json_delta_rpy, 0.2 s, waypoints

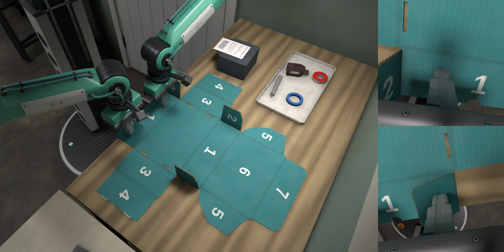R 440 -84 824, 1 1 -100, 21 -98 -1, 0. L 408 69 795, 0 -1 -100, 21 -98 1, 0. Base. Camera 923 -278 1502, -44 40 -81, 68 74 -1

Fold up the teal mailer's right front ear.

{"right": {"position": {"x": -1.6, "y": 11.4, "z": -22.4}, "rotation": {"roll": 0.1, "pitch": -0.1, "yaw": 0.0}}, "left": {"position": {"x": 0.3, "y": 0.6, "z": -6.7}}, "base": {"forward": -0.1, "left": -0.1, "turn_left": 0.0}}
